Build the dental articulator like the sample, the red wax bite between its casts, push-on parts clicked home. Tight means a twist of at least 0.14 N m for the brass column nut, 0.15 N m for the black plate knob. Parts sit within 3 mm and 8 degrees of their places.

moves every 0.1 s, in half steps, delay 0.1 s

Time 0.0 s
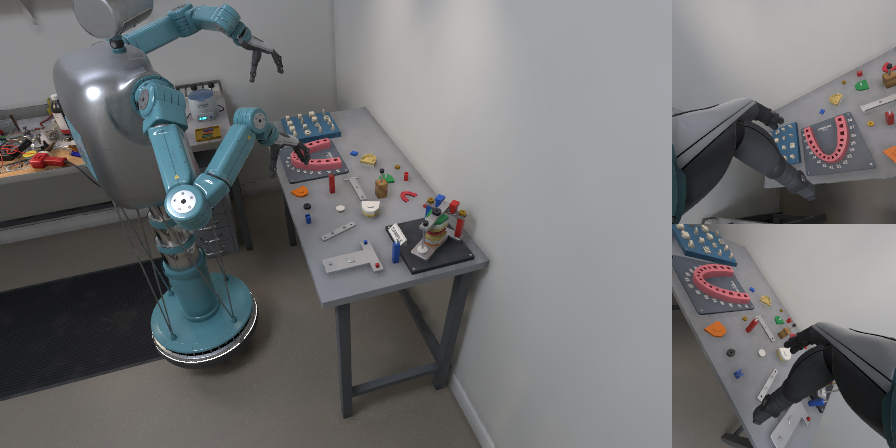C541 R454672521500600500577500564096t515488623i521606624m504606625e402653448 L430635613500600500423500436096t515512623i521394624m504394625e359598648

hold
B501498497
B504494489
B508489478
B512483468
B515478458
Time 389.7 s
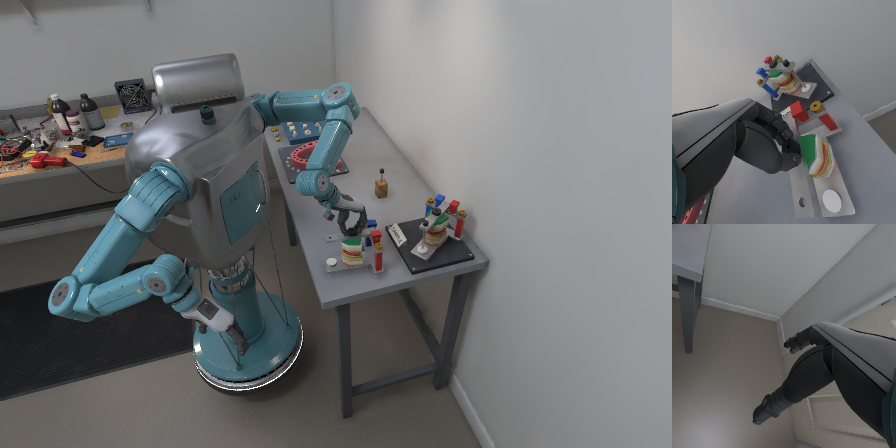C541 R422711395492600504592509462096t515488623i521606624m504606625e337688408 L501703482500600500413500451023t515472625i524434625m506434625e496629535

L500500500500536500500t501483495i499507498m500507497
L500500500500564500500t501483495i499507498m499508497
L500500500500588500500t501482494i499508498m499509497e517482563
L500500500500600500500
L502500501500604500500t501480493i499510497m500511496e516486591
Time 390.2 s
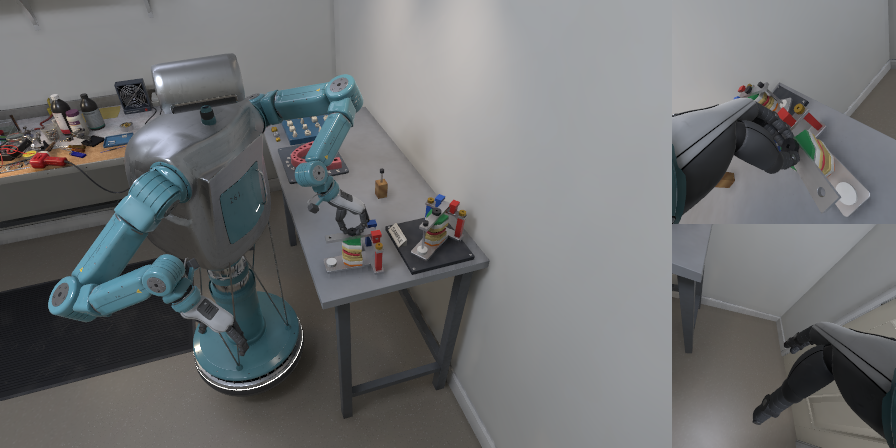C541 R422711395492600504592509462096t515488623i521606624m504606625e338689408 L501703482500600500401500511019t516469624i524435625m506435625e499626548

L502500501500604500500t501479493
L500500500499604502500t501480493e507496592
L500500500499602502500t501482494i498509498m500509497
L502500501499600502500t500484495i498507498m500508497e495488559
L502500501500586500500t500485495e489470530
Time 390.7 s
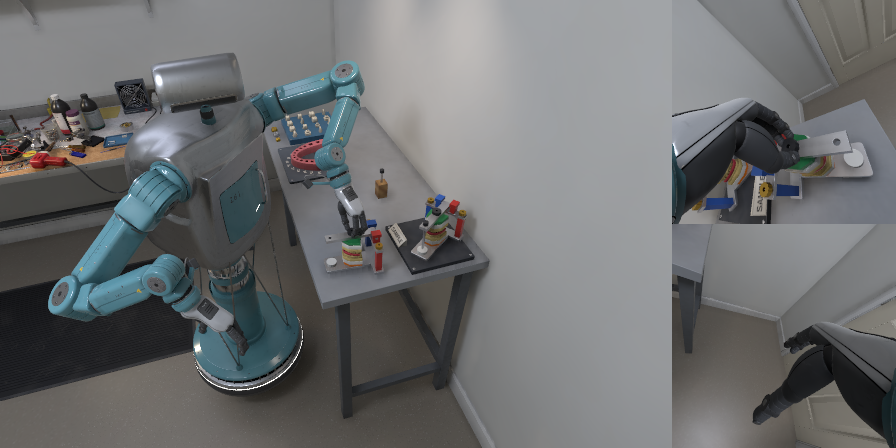C541 R422711395492600503592509462096t515488623i521606624m504606625e337688408 L501703482500600501450499587019t516469624i524435625m506435625e500624569

L501500498498568499500t500486496i499506498m500507498
L501500498500554500500t500487496
L503500499500550500500t500487496m500506498e505516509
L503500499500554500500t499491497i500504499m500504498
L500500500500560500500
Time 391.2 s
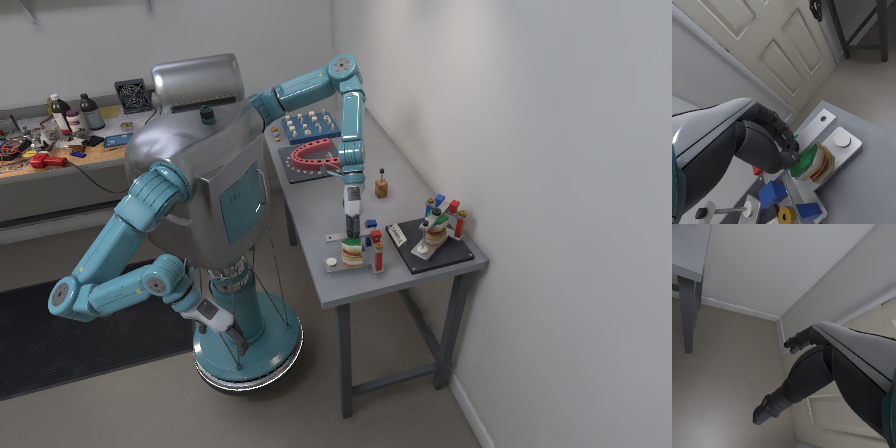C541 R422711395492600504592509462096t515488623i521606624m504606625e337688408 L501703482500600501501499600020t516470624i524435625m506435625e500625571

L500500500500564500500i499504499
L500500500500572500500t500485496i499506499m500507498
L501500498500586500500t501480494i498509498m500510497
L501500498500600500500t501479493i498510497m500510496e506550433
L501500498500606500500t500481494m500510496
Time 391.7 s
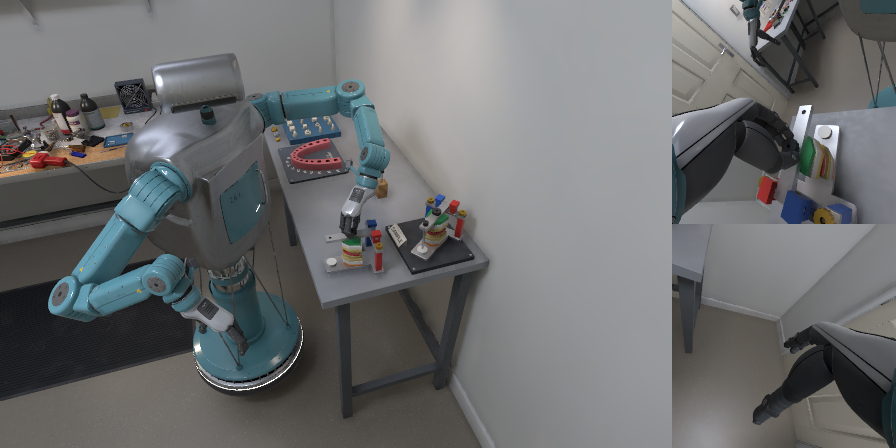C541 R422710395492600503592509462096t515488623i521606624m504606625e337688408 L502703482500600500566500575019t516469624i524435625m506435625e504643566

L499500497500606500500t500484495i499508497m500508497e493522404
L499500497500606500500t500485496i499507498
L501500498501606498500t500486496m500507497e477504390
L499500497501606498500t499487496
L498500499502598496500i499506499m500506498
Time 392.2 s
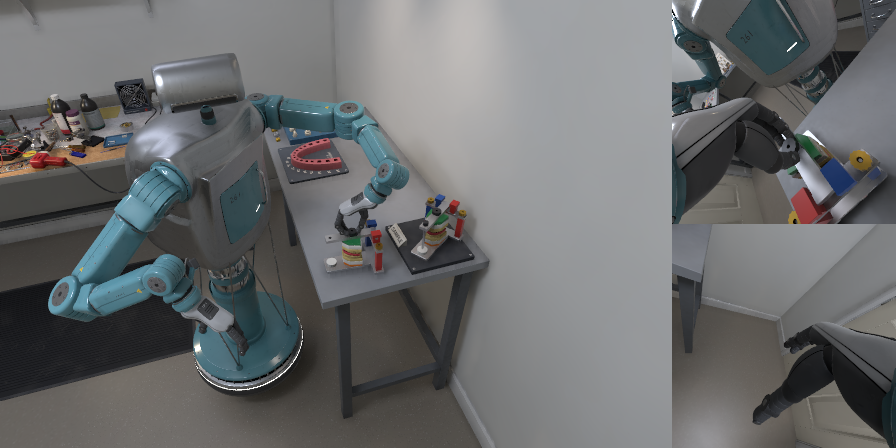C541 R422711395492600503592509462096t515488623i521606624m504606625e337688408 L501703482499600499599501489019t516470624i524435625m506435625e500647539

L498500499501580498500t499488497
L501500498501558498500e477490451
L501500498502530496500t499489497i499505498m501505498
Lt499491498m501504499
Lt499493498i500503499m500503499
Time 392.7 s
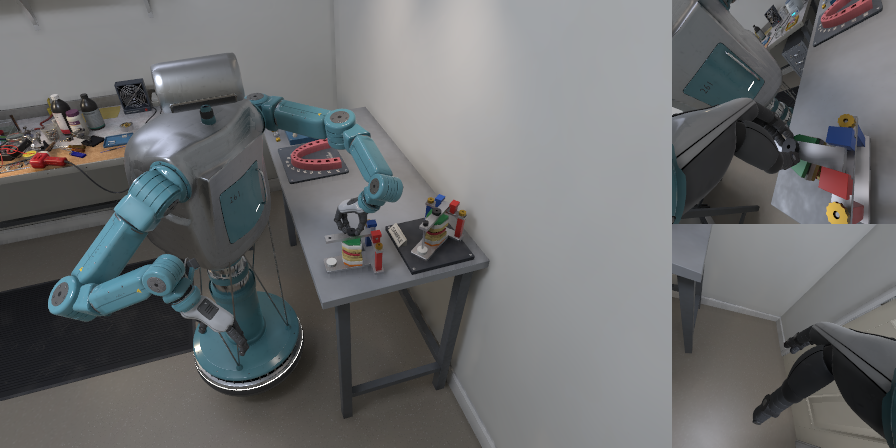C541 R422711395492600503592509462096t515488623i521606624m504606625e337688408 L501703482499600500586500448020t516470624i524435625m507435625e495646529

Lt499495499m500503499
Lt499497499i500502500m500502499
L498498499t500499500i499501500m500501500
Lt500501500i499499500m500499500
Lt500501500m500498500
L500496500t500502500i500498500m500498500
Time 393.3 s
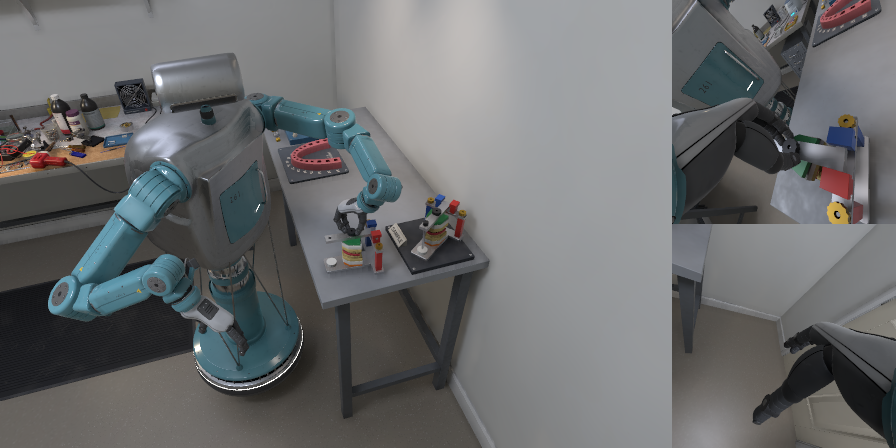C541 R422711395492600504592509462096t515488623i521606624m504606625e337688408 L501703482500600500586500449023t516472625i523434625m506434626e495646529

L500492500500496500500t500502500i500497500m500497500
L500488500500484500500t500505500i500495500m500496500
L500488500500466500500
L499490502500442500500i500498500
L501496503500414500500t500501500e530498573
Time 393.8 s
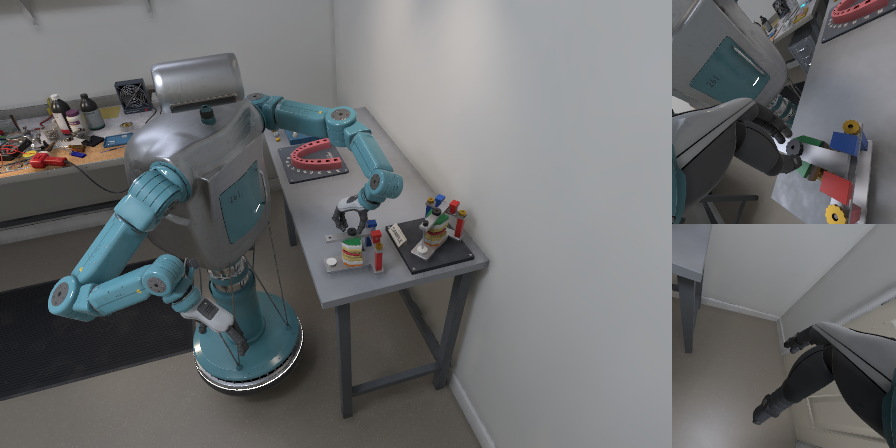C541 R422711395492600504592509462096t515488623i521606624m504606625e337688408 L501701482500600500593500464033t515477625i523429625m506429626e498645535

L501500503500396500500i500501500
L501500503499388502500e529494612
L500500500497388501500
L500500500498386499500e510476610
L499498502498390499500
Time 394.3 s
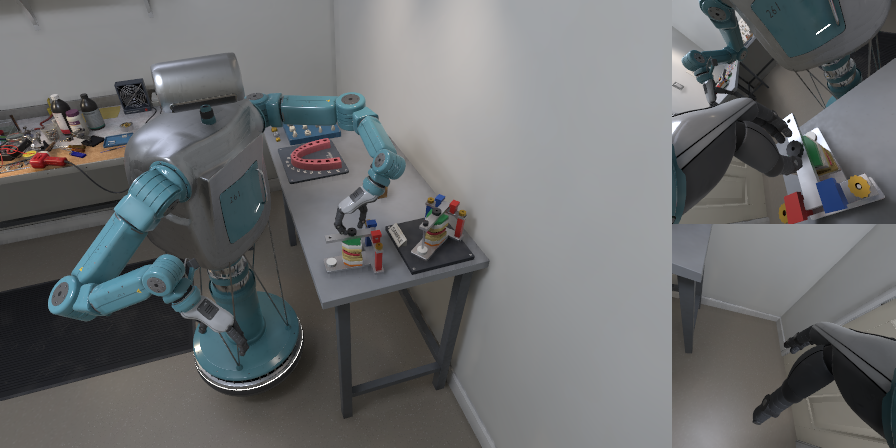C541 R422711395492600504592509462096t515488623i521606624m504606625e337688408 L501701482501600501583499556033t515478625i523429625m506429626e504642562

L497498501497398501500e494452576
L498500499497406501500e487428547
L500500500499422502500
L498498499499442502500e482428497
L498500499499452502500
